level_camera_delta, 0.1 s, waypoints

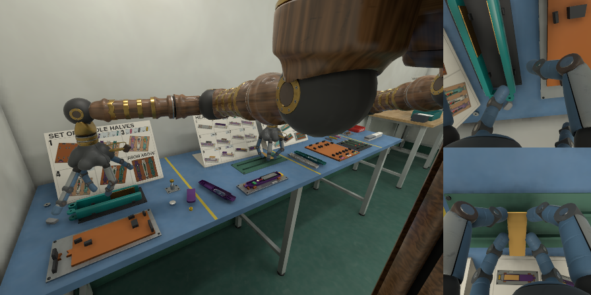R 285 499 1069, 0 100 0, -97 0 23, 46, tips 0 -33 179, 33 1 179, 1 33 179, -33 -1 178. L -428 424 602, 0 100 0, 93 0 -36, 47, tips 0 34 179, 146 0 157, 0 -33 179, -144 0 159. Base. Camera 1339, 1 39 92, 100 -2 0

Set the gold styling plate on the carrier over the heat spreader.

R496469483500514500485t500502499i494499498m500496498r503501499 L500500500500500500501t500500499i500500500m500500500r498500498 B500500500
